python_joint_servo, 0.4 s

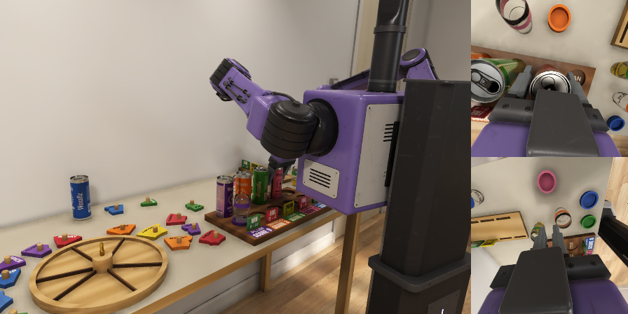R joints 136 38 28 93 -32 -77 123, 540 -299 172, 0 -1 -100, -97 -25 0, 15. L joints 111 3 59 98 64 77 -91, 480 -33 89, 37 10 -93, 26 -97 0, 68. Torso joints 679. Base. Camera -474 677 466, 84 -48 -25, -49 -87 4
right.servo_j([2.379, 0.668, 0.492, 1.623, -0.553, -1.339, 2.155])
right.gripper.move(0.015)
left.servo_j([1.941, 0.047, 1.029, 1.715, 1.113, 1.340, -1.591])
left.gripper.move(0.068)
torso.move(0.679)
base.move(0.000, 0.000, 0.000)

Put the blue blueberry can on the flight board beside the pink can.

right.servo_j([2.400, 0.740, 0.441, 1.582, -0.560, -1.367, 2.065])
left.servo_j([2.065, 0.113, 1.096, 1.755, 1.207, 1.421, -1.699])
